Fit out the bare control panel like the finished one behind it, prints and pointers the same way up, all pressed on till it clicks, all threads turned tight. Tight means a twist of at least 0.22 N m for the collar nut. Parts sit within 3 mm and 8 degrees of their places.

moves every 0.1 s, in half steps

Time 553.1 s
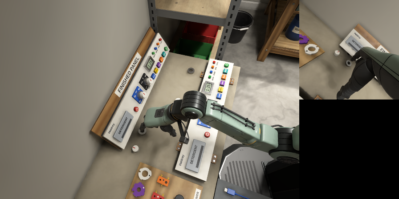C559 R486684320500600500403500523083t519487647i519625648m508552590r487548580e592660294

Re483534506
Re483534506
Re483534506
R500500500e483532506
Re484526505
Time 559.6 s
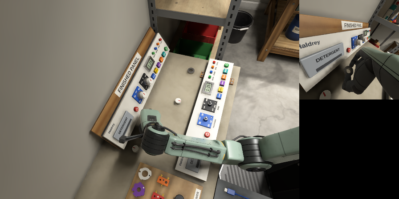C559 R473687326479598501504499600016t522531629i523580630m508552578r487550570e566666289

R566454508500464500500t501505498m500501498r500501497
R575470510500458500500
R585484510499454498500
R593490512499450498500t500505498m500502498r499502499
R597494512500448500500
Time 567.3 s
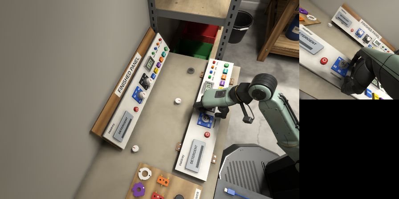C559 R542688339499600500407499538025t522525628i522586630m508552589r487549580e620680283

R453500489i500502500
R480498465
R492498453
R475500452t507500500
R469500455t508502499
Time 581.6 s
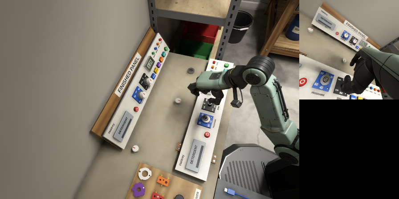C559 R536669348500600500416500555024t522527629i522586630m508552589r487549580e607676296

R502454499e497458502
R500448500e493458507
R500454500e494458506
R500460500e498460501
R500462500e500460500
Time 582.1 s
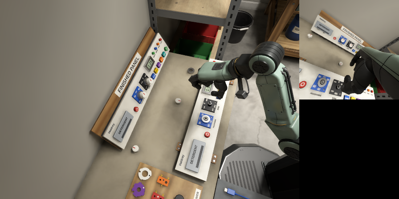C559 R536658348500600501416500555024t522527629i522586630m508552589r487549580e606665297

R500460500e500460500
R499460498e502460499
R499462498e502460499
R500462500e500460500
R500460500e500460500
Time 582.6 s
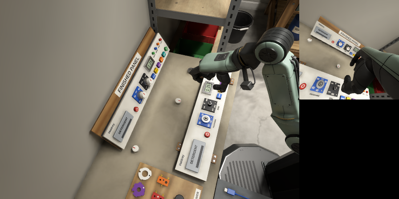C559 R536645348500600501416500555024t522527629i522586630m508552589r487549580e606653297

R500460500e502460499
R500462500e502460499
R502468499e505462497
R502476499e509466492
Re507480493
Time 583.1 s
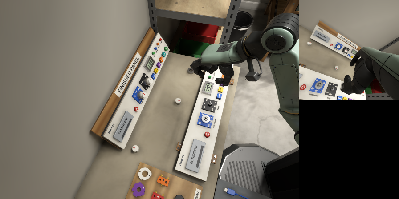C559 R536637348500600500416500555024t522527629i522586630m508552589r487549580e607643296

hold
hold
hold
hold
R498512520500506500500
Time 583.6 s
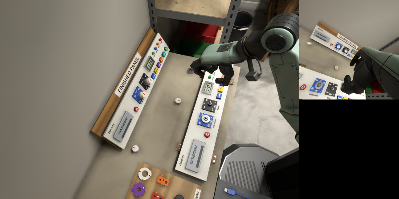C559 R536637349500600501417500555024t522526629i522586630m508552589r487549580e607642295

R498530542500512500500
R496548562500518500500
R495558579500522500500
R495564586500526500500
R495568589501528502500
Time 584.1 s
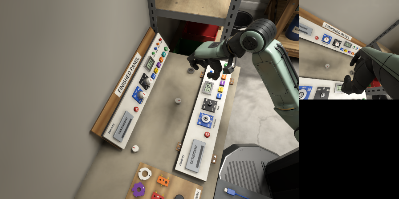C559 R534652368500600499429501571024t522526629i522586630m508552589r487549580e607642297

R496570590503526501500
R496570590503526501500
R496570590503528501500
R496572588503528501500
R497576585503526501500
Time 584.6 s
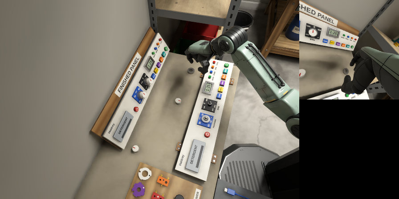C559 R533672393500600499450501586024t522526629i522586630m508552589r487549580e603640304

R497580578503522501500
R497578563503518501500
R497572544503514501500
R499558524503508501500
R499542510503504501500
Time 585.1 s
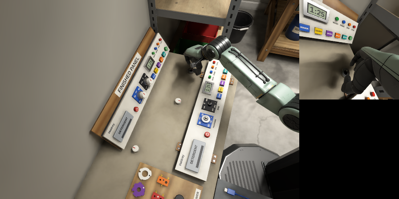C559 R532691406500600499461501592024t522526629i522586630m508552589r487549580e599638311

R499526503
R500514500
hold
hold
hold
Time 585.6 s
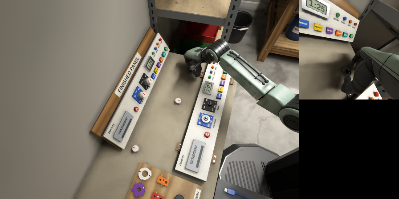C559 R532694406500600500462500592024t522526629i522586630m508552589r487549580e599638311

R499510498
R499520498
R500518500
R500512500t500502500i500498500
Rt500505500i500495500
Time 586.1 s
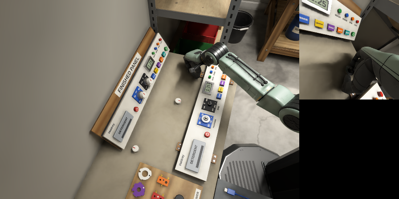C559 R532698406500600500462500592022t522527629i522585630m508552589r487549580e599638311

Ri501495500
Ri501495500
R500500500t500499500i500499500
Rt500501499i500497499m500500498r500500498
Rt501504499i501496498m500499496r500500496
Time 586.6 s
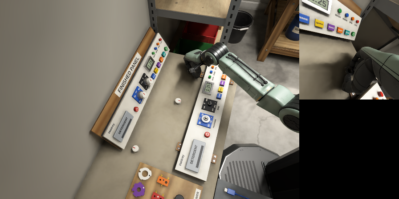C559 R532698406500600500462500592019t522529629i523581631m508552589r487549579e599638311

Rt501504499i501496498
Rt501505498i501494498m500500496r500500497
R500496500m500500496r500500497
R500490500t500505499m500500496r500500497
R501472497500498500500m500500496r500500497
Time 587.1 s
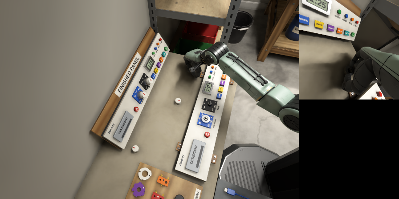C559 R532696406500600500461500592016t523531629i523581630m508551582r487549573e599638311

R502452492500496500500m500500496r500501497
R507438467500488500500
R515434441500476500500t501505498m500501497r500501497
R519448417500466500500
R522466401499460498500
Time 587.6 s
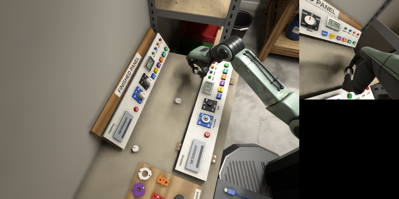C559 R536681391500600501443499582017t523531629i523580630m508553577r487550569e605641303

R524482392499456498500t500505498m500502499r500501498
R523490391497456499500
R523494391497456499500
R524496392498456501500
R523496402498460501500
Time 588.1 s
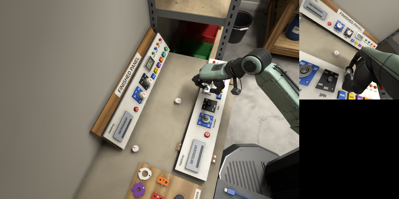C559 R542678364500600501417499555017t522531629i523580630m508554576r487551567e619643284

R519498417497466499500
R511504443497476499500
R507512467497486499500
R502514485497492499500
R500510496
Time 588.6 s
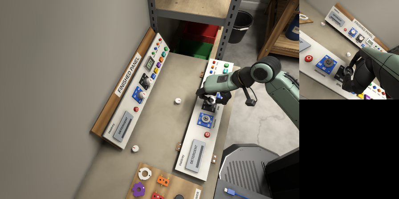C559 R545680350500600500407500537017t522531629i523580630m508554576r487551567e625642276

hold
hold
hold
R498500501495500489500
R495500503493500478500
R495508503497500483500
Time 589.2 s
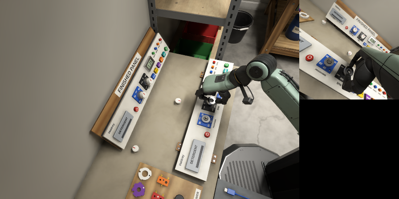C559 R545680350506600498407506537017t522531629i523580630m508554576r487551567e622643280

R498518501
R502520499
R502516499
R502514499
R500516500
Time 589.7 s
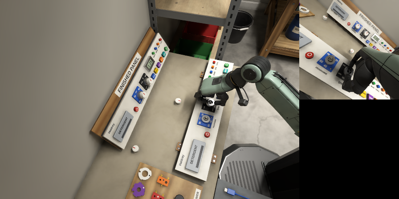C559 R545685350511599497408511537017t522531629i523580630m508554576r487551567e622643281

R498514501
R500510500
hold
hold
hold
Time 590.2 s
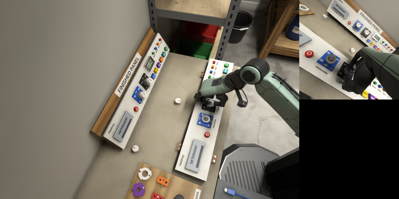C559 R545687351511599497408511537017t522531629i523580630m508554576r487551567e622643280

Rt500503499i500498500
Rt500501500i500499500
Rt500499500i500501500
hold
Rt500498500i500501500
Rt500498500i500502500
Rt500494501i499505500m500500501r500500501
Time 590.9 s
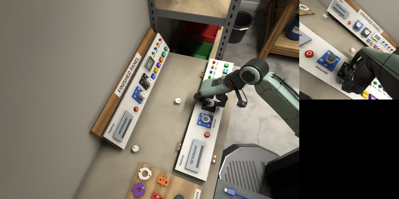C559 R545687351511599497408511537021t522529629i523582630m508554576r487551567e622643280

Rt500493500i499506500m500499506r500498506
Rt500496500m500498509
Rm500498509r500499507
Rt500501500m500500506r500499507
Rm500500504
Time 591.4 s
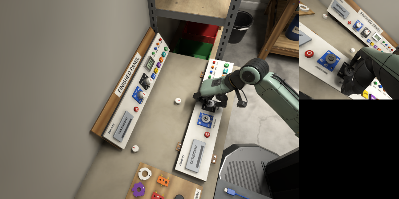C559 R545687351511599497408511537027t522524629i522587630m508552587r487549577e622643280

R503500493502500506500
R506504484505500518500m500500502r500500501
R514504474506500520500r500500501
R522500464
R519500481
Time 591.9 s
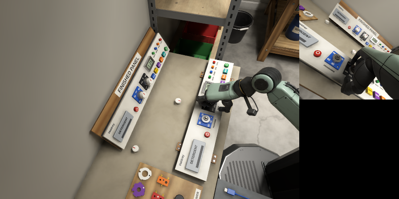C559 R547688345500600500407500537029t522524629i522592631m508552589r487548579e629642271

R509502518
R513502539i501493498
R528500544i500492498
R525500543i500490498
R498502542i501490498
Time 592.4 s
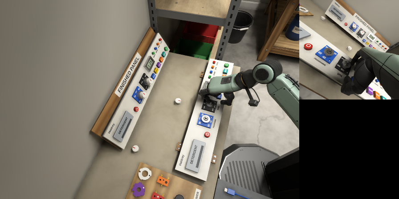C559 R551688355500600500407500537026t522524629i522586630m508553590r487548580e625642274

R468500532
R448500512i500502500
R455500486
R482498464i500504501
R489498453
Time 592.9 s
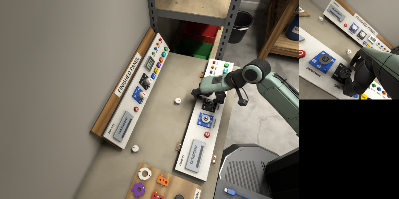C559 R543688355501600500407501537028t516523630i523587630m508553590r487548580e622643279

R475500452t507502499
R472500456t507503498i499500500
R495500458t504504497
R530502469t501502499
R556498491t499500500
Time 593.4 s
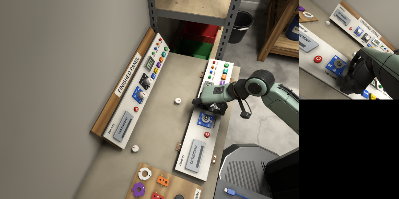C559 R544688343500600500407500537026t524525628i522588630m508553590r487548580e629642273

R549498514t498499501
R521500534
R511502547
R526504552
R525502548i500493499
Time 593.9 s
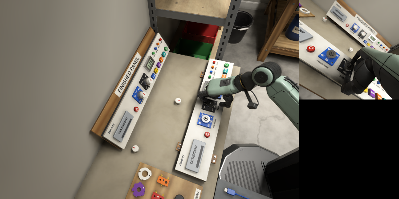C559 R550688353500600500407500537029t522524629i521592631m508553590r487548580e626642273

R499500543i501492499
R467498530i500496499
R447500510i500501500
R454502487
R482500464
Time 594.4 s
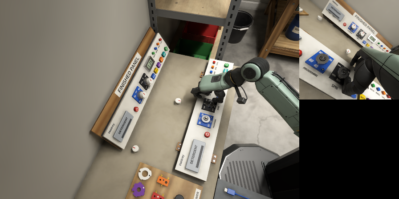C559 R542688356501600500407501537027t517524629i522588630m508553590r487548580e621643281

R491498452
R473500451t507501499
R473500453t508503498
R495500458
R530502469t501502499
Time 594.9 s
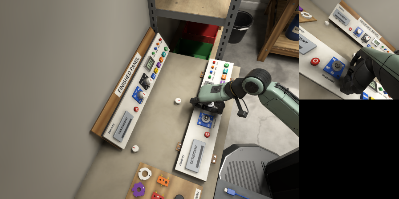C559 R541688344501600500407500537026t524525628i522588630m508553590r487548580e627642275

R556500491t499500500
R549498514t498499501
R521500534
R509502548
R526502552i498495499
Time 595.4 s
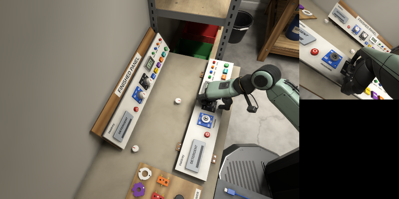C559 R548688350500600501407500537030t522524629i522593631m508553590r487548580e627642272

R527502549i499493499
R499502543i500492499
R467498530i500497499
R446500508i500501500
R454500487
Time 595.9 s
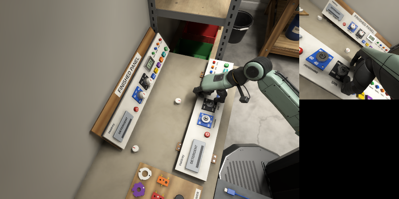C559 R543688357501600500407501537027t522524629i522587630m508553590r487548580e621643280

R483500466
R492498453
R473500451t507502499
R473500453t507503498
R494502457t505505497
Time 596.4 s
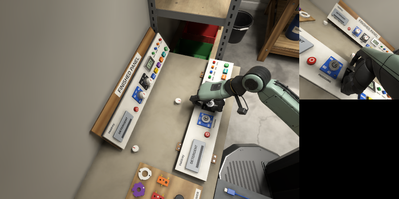C559 R539688346500600500407500537026t523525629i522588630m508553590r487548580e626642277

R515504467t501501499
R516498485t499500500
Rt498499501
hold
hold
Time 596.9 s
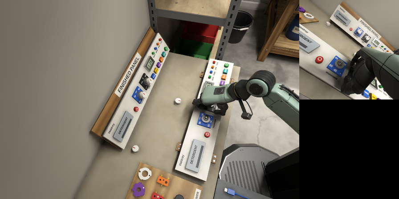C559 R542688342500600500407500537026t523525629i522588630m508553590r487548580e629642273

hold
hold
R503500501
hold
R498500501
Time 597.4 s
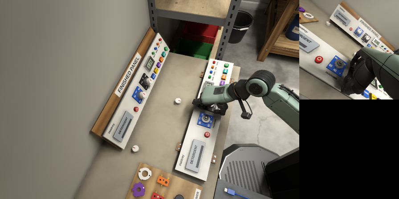C559 R542688343500600500407500538026t522525629i522588630m508553590r487548580e629642273

hold
hold
R527500505
R549500509
R535500525
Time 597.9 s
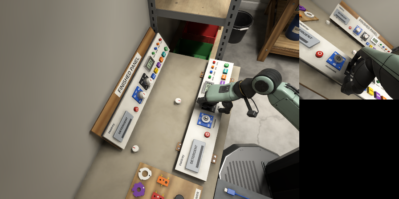C559 R547688344500600500407500537027t522525629i522588630m508553590r487548580e630641270

R511500540
R519502549
R531502545i499493499
R512504542i500492498
R480500539500502500500i501493498
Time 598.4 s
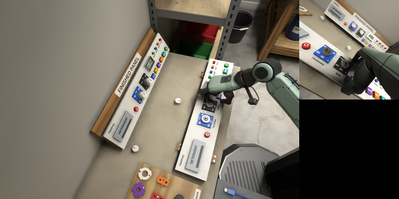C559 R550688356500600500407500538026t522524629i522586630m508553590r487548580e624642275

R455498522i500499500
R447500498i500502501
R468500475
R492498458
R485500450
